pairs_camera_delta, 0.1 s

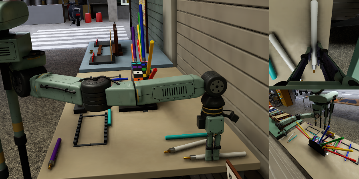R 255 214 1050, 5 95 31, 6 31 -95, 15. Base. Camera 1351, -4 -95 -30

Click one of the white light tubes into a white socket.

position x=+0 y=-6 z=-2 grip=-15 | base forward=+0 left=+0 turn_left=+0.0
